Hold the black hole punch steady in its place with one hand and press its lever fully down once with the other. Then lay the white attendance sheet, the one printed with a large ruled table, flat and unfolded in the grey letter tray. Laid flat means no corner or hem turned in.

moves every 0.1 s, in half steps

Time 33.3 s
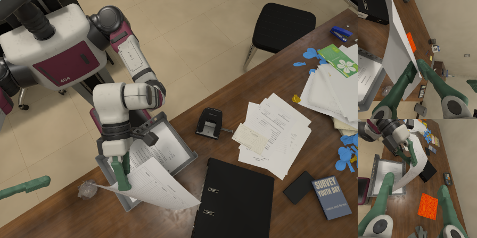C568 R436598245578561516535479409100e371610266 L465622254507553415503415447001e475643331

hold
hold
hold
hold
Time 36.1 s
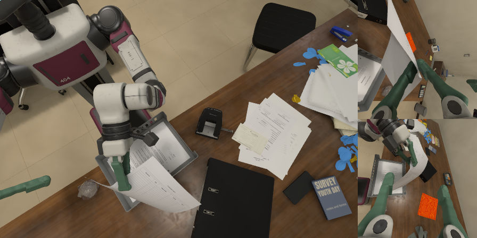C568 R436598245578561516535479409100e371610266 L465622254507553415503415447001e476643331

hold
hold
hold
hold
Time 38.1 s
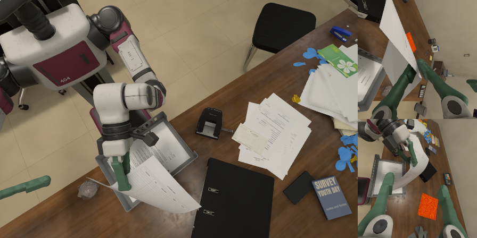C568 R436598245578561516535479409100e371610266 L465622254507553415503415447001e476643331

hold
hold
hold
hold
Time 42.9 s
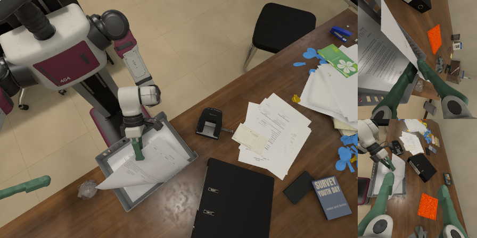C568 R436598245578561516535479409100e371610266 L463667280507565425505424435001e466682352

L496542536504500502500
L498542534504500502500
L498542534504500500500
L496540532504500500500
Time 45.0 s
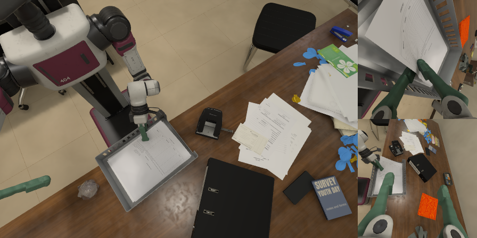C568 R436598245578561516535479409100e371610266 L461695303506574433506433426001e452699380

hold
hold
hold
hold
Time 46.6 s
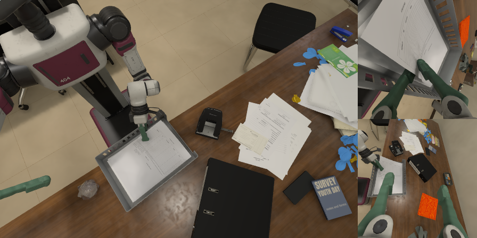C568 R436598245578561516535479409100e371610266 L461695303506574433506433426001e452699380

hold
hold
hold
hold
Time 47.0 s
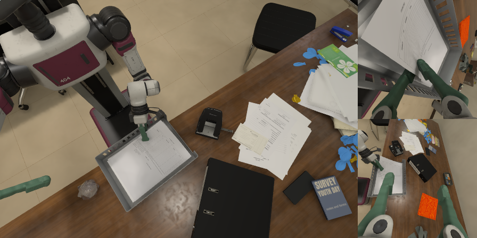C568 R436598245578561516535479409100e371610266 L461695303506574433506433426001e452699380

hold
hold
hold
hold
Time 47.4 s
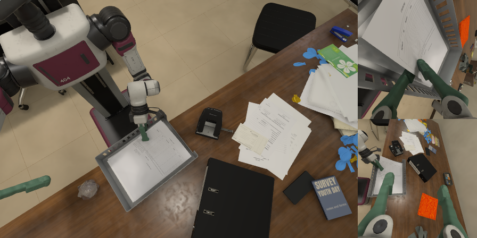C568 R436598245578561516535479409100e371610266 L461695303506574433506433426001e452699380

hold
hold
hold
hold
hold
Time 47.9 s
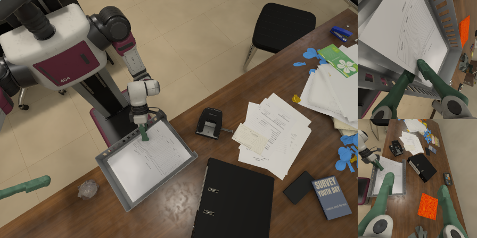C568 R436598245578561516535479409100e371610266 L461695303506574433506433426001e452699380

hold
hold
hold
L500500500500500500515
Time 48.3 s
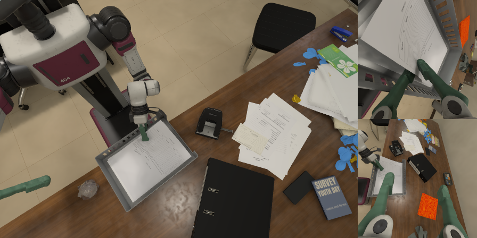C568 R436598245578561516535479409100e371610266 L461695303506574433506433426001e452699380

hold
hold
hold
hold
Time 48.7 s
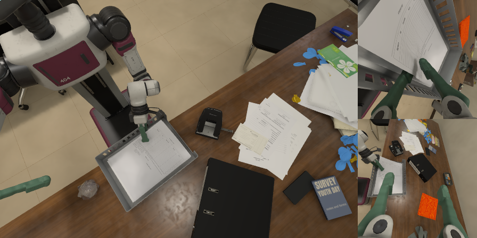C568 R436598245578561516535479409100e371610266 L461695303506574433506433426015e452699380

hold
hold
L498492506
L499482514
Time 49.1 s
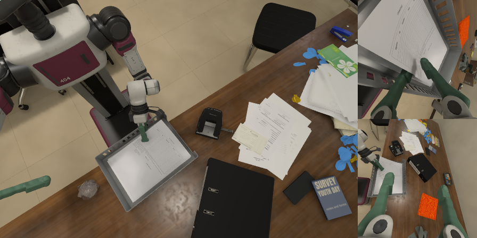C568 R436598245578561516535479409100e371610266 L461694304506574433506433426017e453699380

L499476520
L497472522500500500503
L497468522500504500500
L497462520500506500510
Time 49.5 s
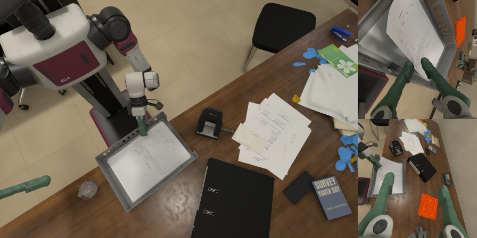C568 R436598245578561516535479409100e371610266 L461687309505574433505433426022e461697379

L497458516500512502500
L497452512502520502509
L497450510502524500500
L497450510500524500509
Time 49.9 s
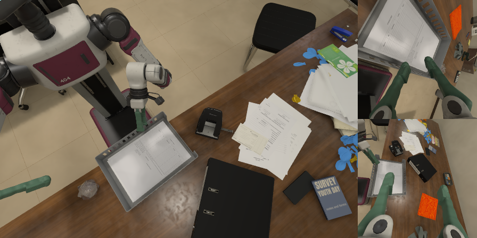C568 R436598245578561516535479409100e371610266 L460676312495574433494433426036e478687375

L499456510500520500500
L499464508500516500500
L498480504500510500500
L498494500
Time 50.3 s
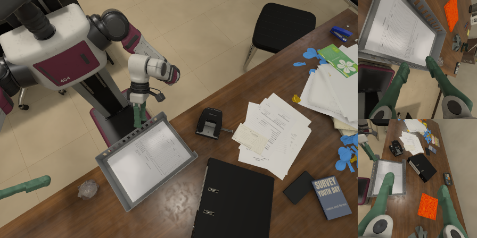C568 R436598245578561516535479409100e371610266 L460670313489575434487433427040e488679374

hold
hold
hold
hold
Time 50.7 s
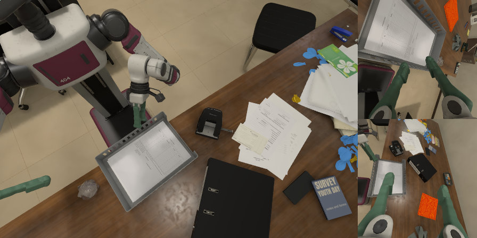C568 R436598245578561516535479409100e371610266 L460670313489574434487433427040e488679373

hold
hold
hold
hold
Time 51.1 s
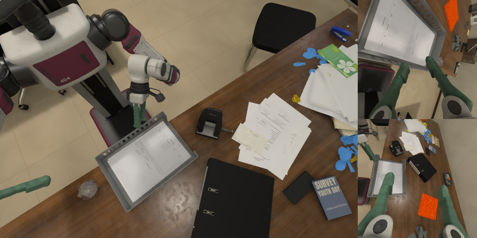C568 R436598245578561516535479409100e371610266 L460670313489574434487433427040e488679373

done
